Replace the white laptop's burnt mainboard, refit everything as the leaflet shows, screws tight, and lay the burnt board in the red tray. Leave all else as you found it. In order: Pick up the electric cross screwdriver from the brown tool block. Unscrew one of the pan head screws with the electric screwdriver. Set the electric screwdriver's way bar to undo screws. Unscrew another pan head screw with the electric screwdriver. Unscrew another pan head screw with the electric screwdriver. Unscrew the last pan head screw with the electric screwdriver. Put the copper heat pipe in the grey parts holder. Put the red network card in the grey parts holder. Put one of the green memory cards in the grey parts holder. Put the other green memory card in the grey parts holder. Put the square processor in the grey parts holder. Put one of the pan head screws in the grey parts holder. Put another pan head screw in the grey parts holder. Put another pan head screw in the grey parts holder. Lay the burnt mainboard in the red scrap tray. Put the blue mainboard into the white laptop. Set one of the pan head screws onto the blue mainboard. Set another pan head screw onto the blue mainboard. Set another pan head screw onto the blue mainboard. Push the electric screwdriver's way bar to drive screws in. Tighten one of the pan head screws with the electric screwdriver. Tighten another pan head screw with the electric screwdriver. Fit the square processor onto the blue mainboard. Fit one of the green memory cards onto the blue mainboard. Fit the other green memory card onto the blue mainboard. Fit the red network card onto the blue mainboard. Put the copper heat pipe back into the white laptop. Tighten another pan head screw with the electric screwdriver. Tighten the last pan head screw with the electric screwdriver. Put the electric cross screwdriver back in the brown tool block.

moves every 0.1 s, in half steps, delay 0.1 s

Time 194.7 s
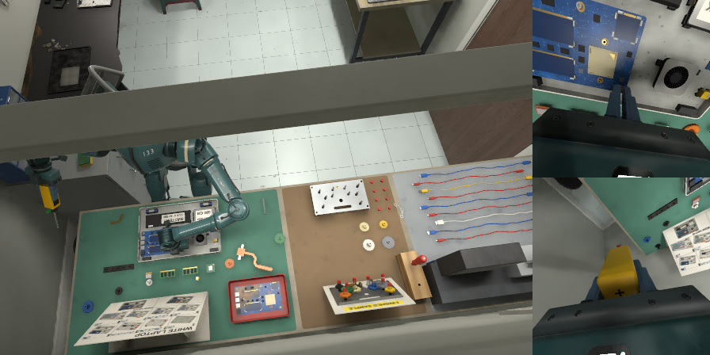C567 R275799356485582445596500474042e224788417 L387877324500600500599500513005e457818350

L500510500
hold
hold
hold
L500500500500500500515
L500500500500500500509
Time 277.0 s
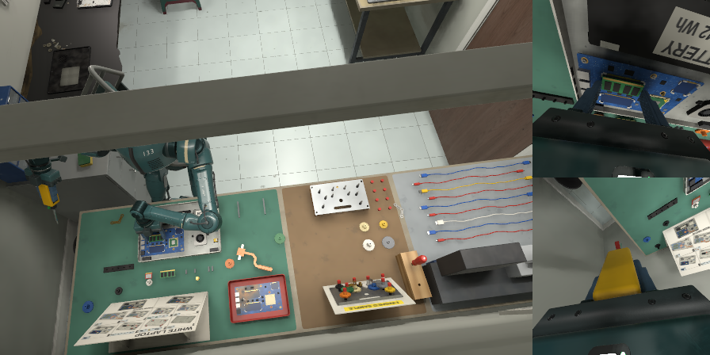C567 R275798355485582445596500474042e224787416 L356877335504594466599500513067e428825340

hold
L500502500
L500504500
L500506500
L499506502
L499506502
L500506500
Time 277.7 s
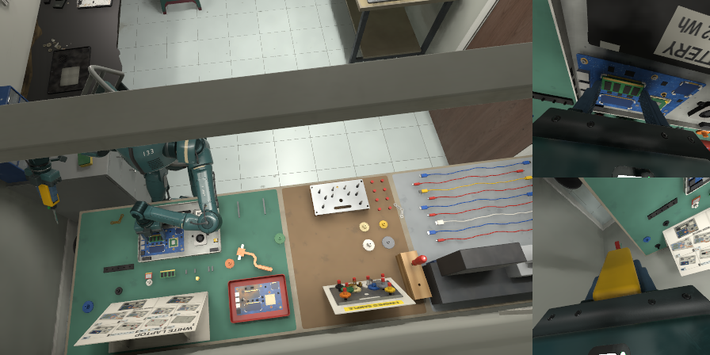C567 R275798355485582445596500474042e224787416 L356878335504594466599500513067e428826340

L500504500
L500500500
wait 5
L500500500500500500514
L500500500498500499509
hold
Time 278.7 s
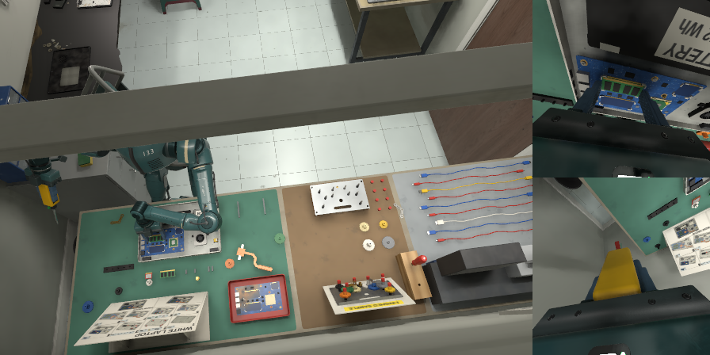C567 R275798355485582445596500474042e224787416 L356879335504594467599500513067e428826340

hold
hold
L500490500
L501478498500498500504
L509466480
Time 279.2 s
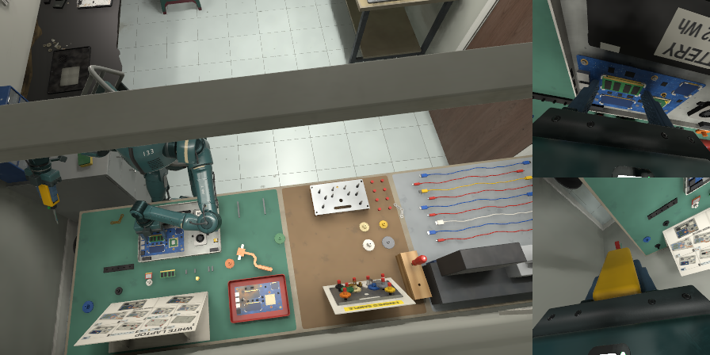C567 R275798355485582445596500474042e224787416 L356877335505594466599500513076e428826340

L521462456500500500500
L533472428
L540486406
L544496397
L545498395
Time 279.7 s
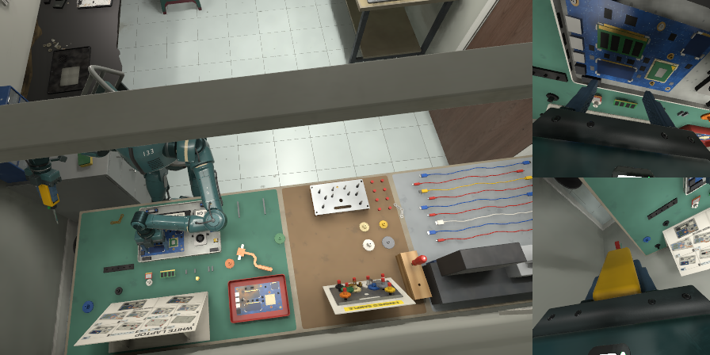C567 R275798355485582445596500474042e224787416 L363871319505594466599500513080e435819340

L546502398
L541506405
L530518431
L516528463
L506526487
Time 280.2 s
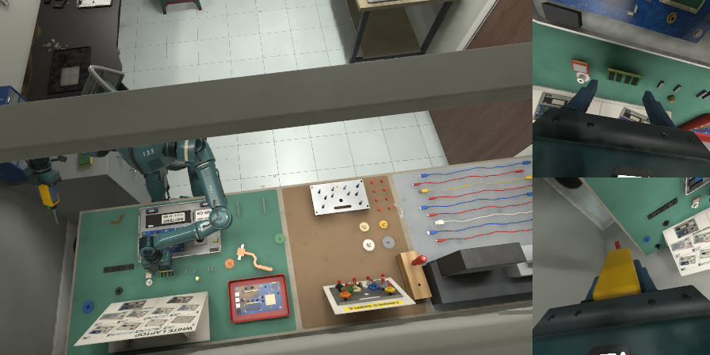C567 R275798355485582445596500474042e224787416 L373873296505594466599500513080e441816341

hold
hold
hold
hold
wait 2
L500506500
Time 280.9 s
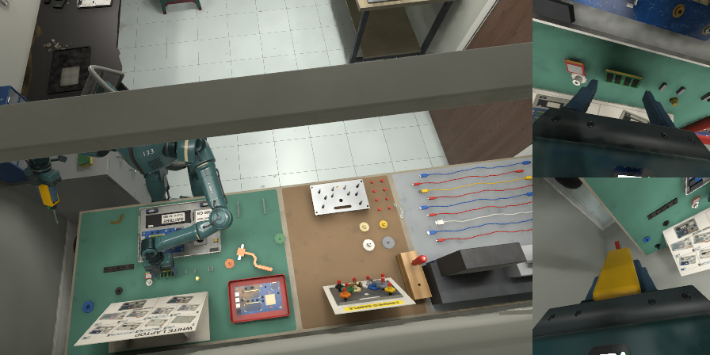C567 R275798355485582445596500474042e224787416 L373876295505594466599500513080e441818341

L501512498500502500500
L500518500
L502522501
L502520501
L501512498
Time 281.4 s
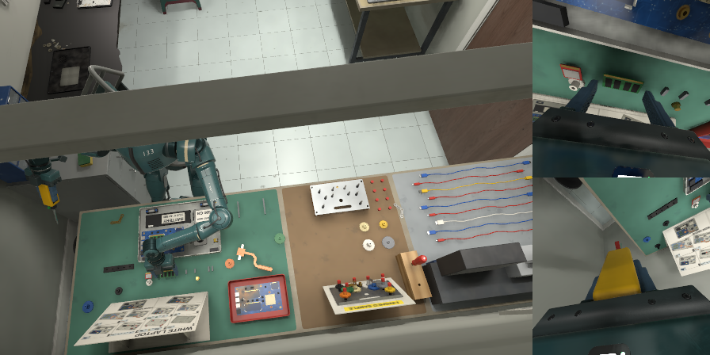C567 R275798355485582445596500474042e224787416 L373879296504594466599500512080e441819342

hold
hold
L499500502
L499500502500500500495
hold
L500500500500500500495
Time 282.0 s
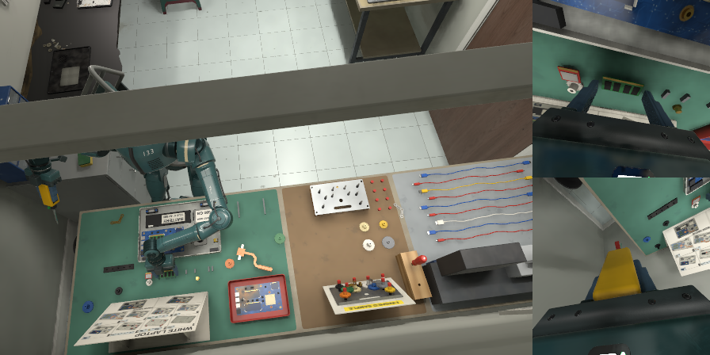C567 R275798355485582445596500474042e224787416 L373880295505594466599500512075e440820342

L500500500500500500495
L500500500500500500495
L500500500500500500495
L500500500500500500495
hold
L502498501500500500495
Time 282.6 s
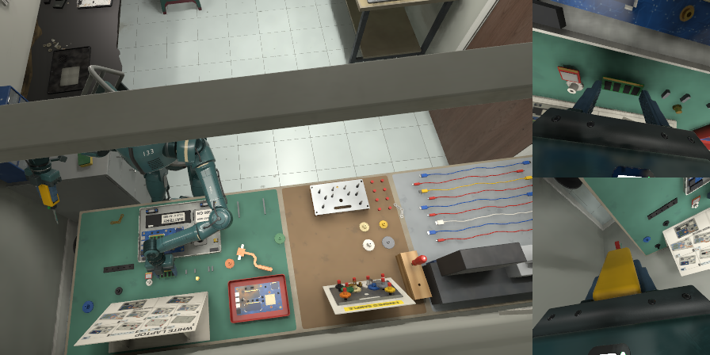C567 R275798355485582445596500474042e224787416 L373881295505594466599500512067e440820342

L502494501
L499480502
L497460505
L488452521
L474462548
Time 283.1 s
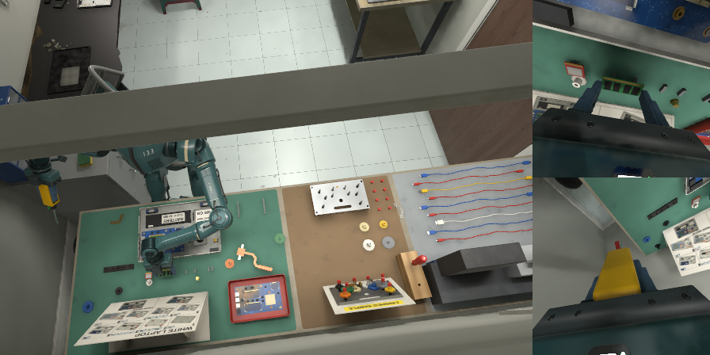C567 R275798355485582445596500474042e224787416 L373875296505594466599500512067e441818341

L461478568
L452488581
L452496584
L453504582
L465512565
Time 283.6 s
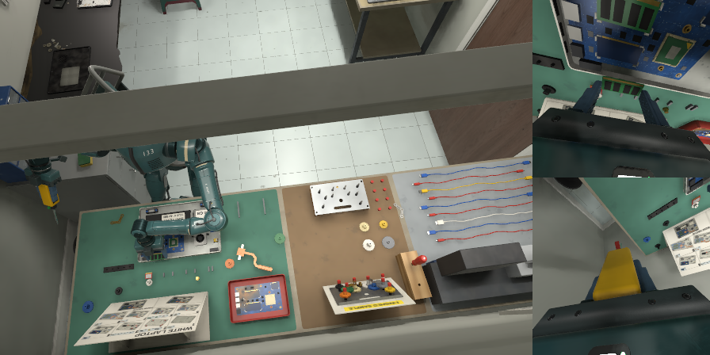C567 R275798355485582445596500474042e224787416 L362871315505594465599500512067e436817340

L478520538e480524501
L490518518
L497512505
hold
L500500500
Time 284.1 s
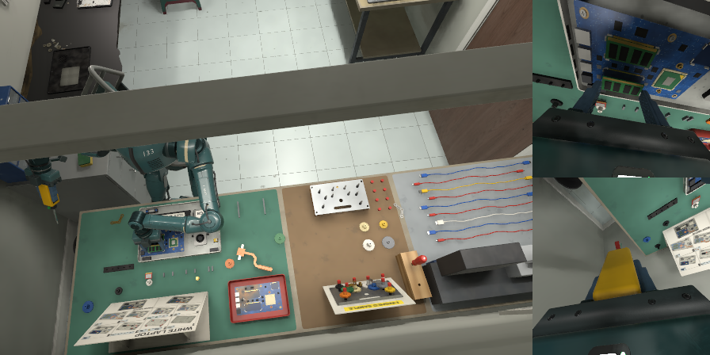C567 R275798355485582445596500474042e224788416 L358874322505594466599499513067e431822339

hold
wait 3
L500506500
L500512500499500502500
L500516500
L500514500502498501500
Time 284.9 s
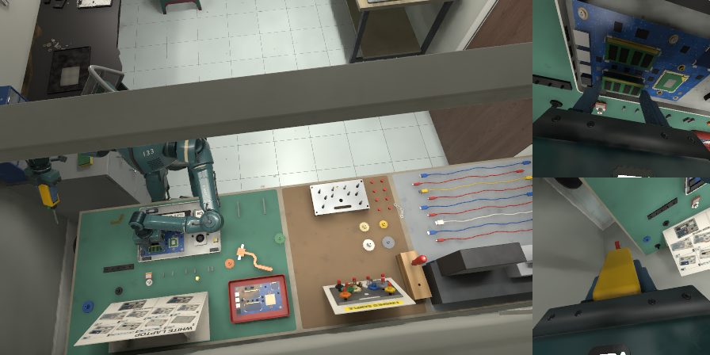C567 R275798355485582445596500474042e224788416 L358876322504594465599500512067e431822340

hold
L500502500500500500500
hold
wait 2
L500502500
L500504500
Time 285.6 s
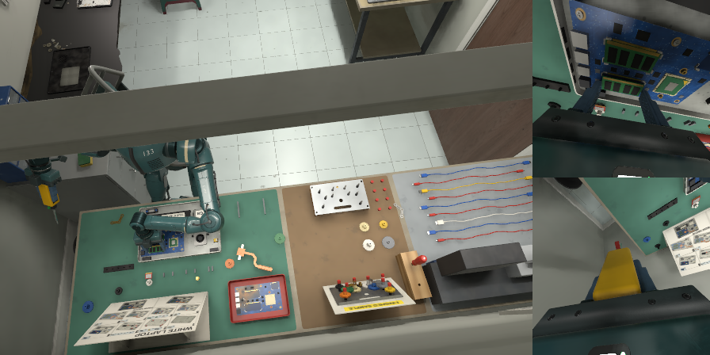C567 R275798355485582445596500474042e224788416 L358877322504594466599500513067e431823340

L501506503
L499506502
L500506500
L500508500
L500500500
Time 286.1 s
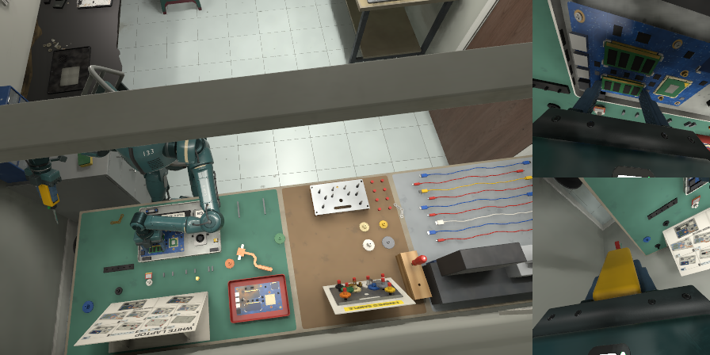C567 R275798355485582445596500474042e224788416 L358878322504594466599500513067e431824340

hold
hold
hold
hold
hold
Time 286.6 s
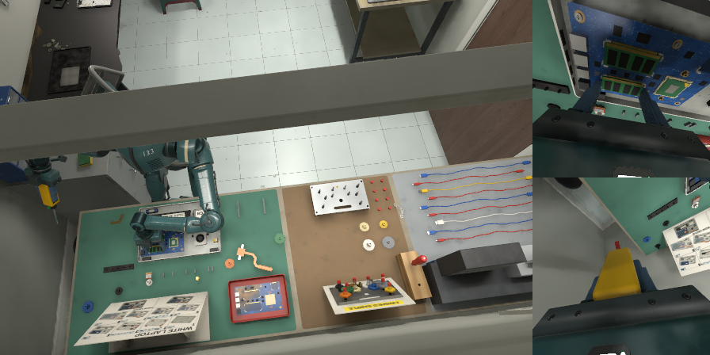C567 R275798355485582445596500474042e224788416 L358878322504594466599500513067e431824340

hold
L503500499500500500514
L501500498500500500509
hold
hold
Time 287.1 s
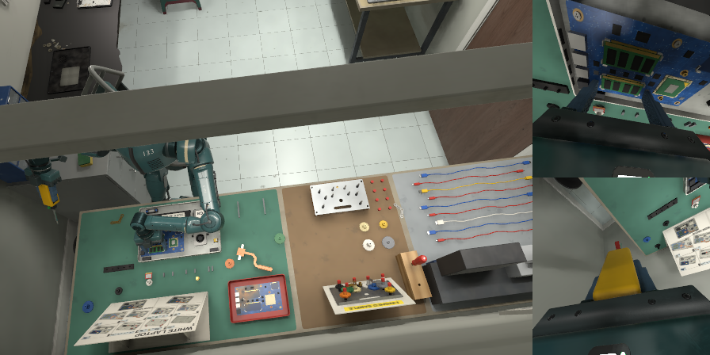C567 R275798355485582445596500474042e224788416 L358878322504594466599500513076e431824340

L499494502
L500484500
L498472492500500500495
L496464471
L490466444500500500495
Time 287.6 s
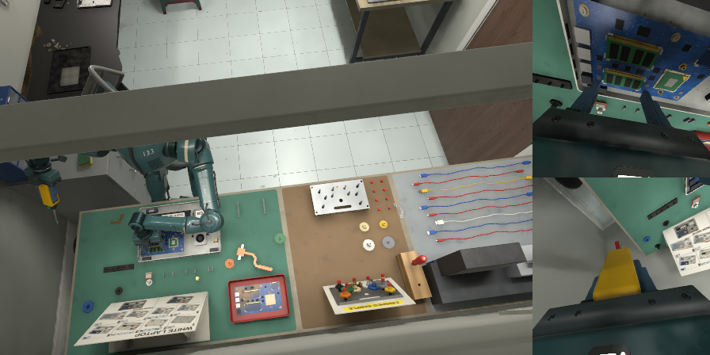C567 R275798355485582445596500474042e224788416 L358874321504594466599500513071e431822339

L483480415
L480496402500500500495
L479506400
L483514415500502500495
L489524446
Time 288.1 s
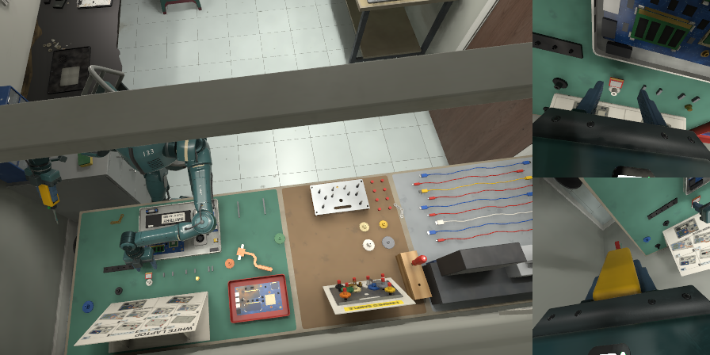C567 R275798355485582445596500474042e224788416 L353871299505594467599500513057e424817337

L495526475497500501495
L498518492
L501506498499500502495
hold
L500500500500500500496
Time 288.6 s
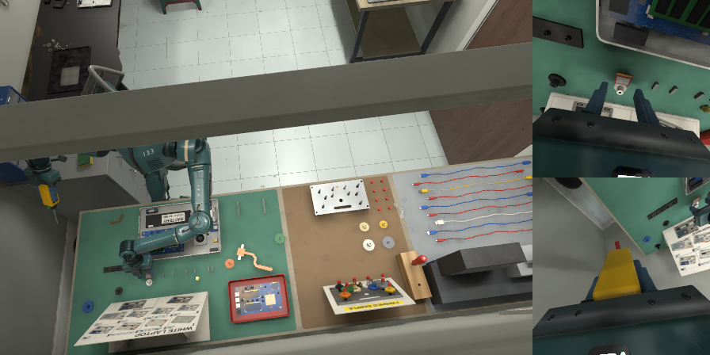C567 R275798355485582445596500474042e224788416 L352875294504594466599500513046e421819337

hold
hold
hold
L500506500
L501512498500502500500
L501520498
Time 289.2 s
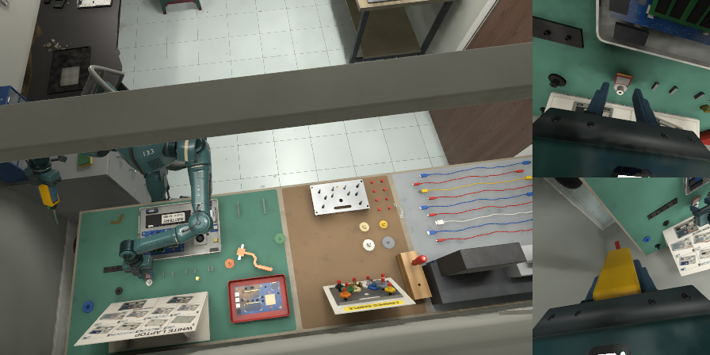C567 R275798355485582445596500474042e224788416 L352876293504594466599500513042e421819337

L501522498
L500518500
L500512500
hold
hold
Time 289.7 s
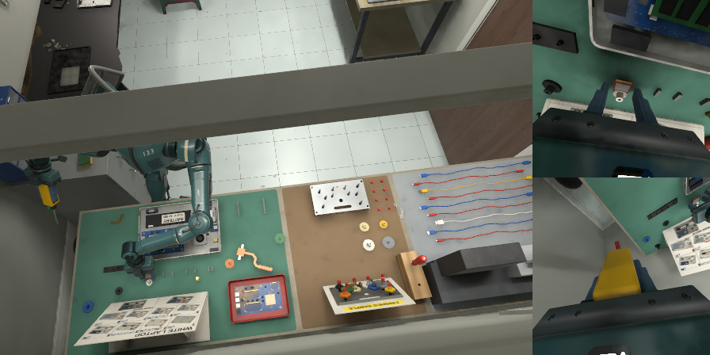C567 R275798355485582445596500474042e224788416 L352880293504594466599500512042e420821337

hold
L500500500500500500495
hold
L500500500500500500495
hold
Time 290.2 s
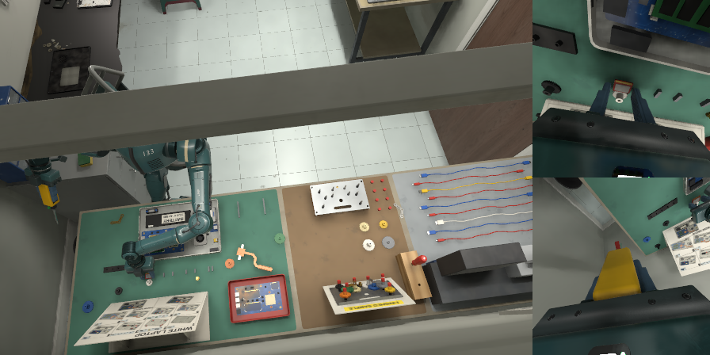C567 R275798355485582445596500474042e224788416 L352881293504594466599500512033e420821337

L502498501500500500495
hold
L500500500500500500495
hold
L500498500
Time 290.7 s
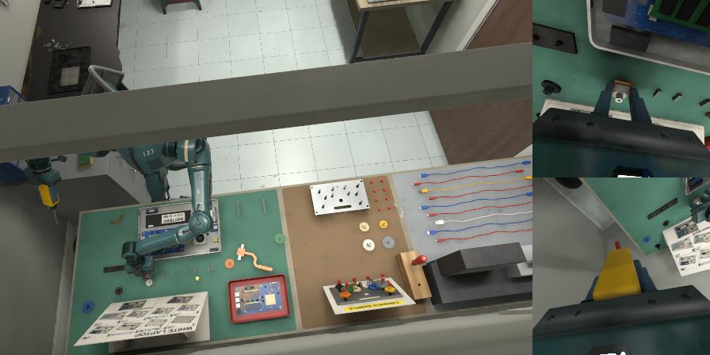C567 R275798355485582445596500474042e224788416 L352880293504594466599500512029e421821337

L500494500
L503478502
L506456509
L518450530
L532464559e551494506
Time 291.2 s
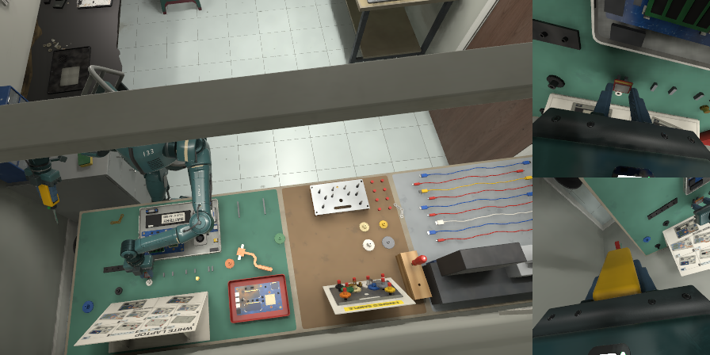C567 R275798355485582445596500474042e224788416 L353874295504594466599500512029e422819337

L546484581
L552494590
L553498595
L553498595503498499500
L553498595
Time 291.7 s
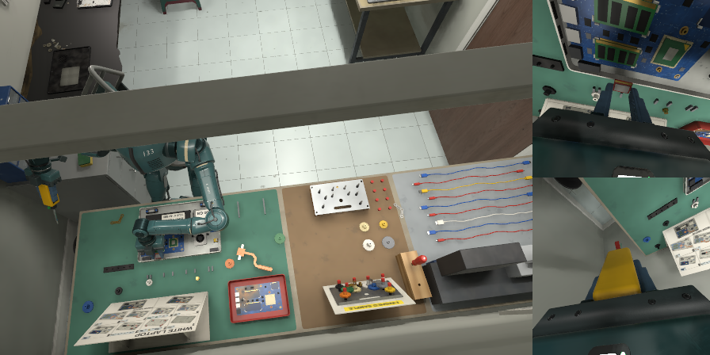C567 R275798355485582445597500474042e224788416 L365871316504594465599500511029e437818340

L555500596
L555502594500498500500
L552506590
L542512573
L526522547
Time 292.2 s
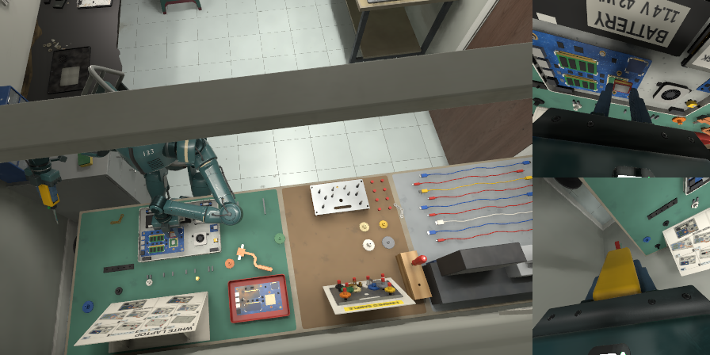C567 R275798355485582445596500474042e224788416 L379871339504594465599501513029e450820346

L511522522
L504512508
hold
hold
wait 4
L500506500
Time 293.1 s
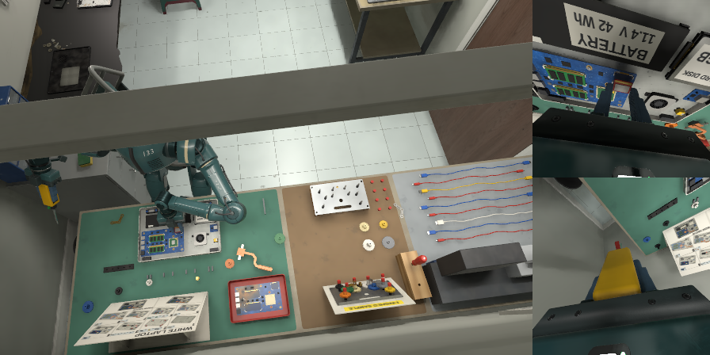C567 R275798355485582445596500474042e224788416 L381874344504594466599500513029e453822349

L500512500501500498500
L500516500
L498514499
L500508500
hold
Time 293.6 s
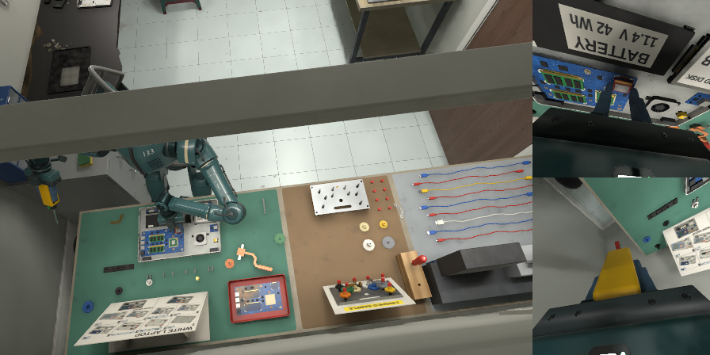C567 R275798355485582445596500474042e224788416 L381877344505594466599500513029e453823349

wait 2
L500502500
L500504500
L500506500
L500506500
L500506500
